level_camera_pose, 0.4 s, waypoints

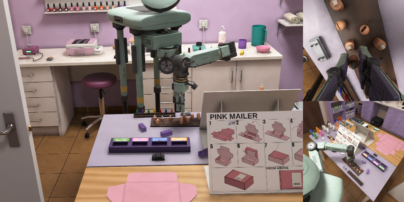R 130 753 1735, 0 100 -1, -41 -1 -91, 17. Base. Camera 830, -1 38 93, 100 4 0
R533688684500600499459499409017 B500500500

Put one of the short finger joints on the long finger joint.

R564662680500600499461499408000
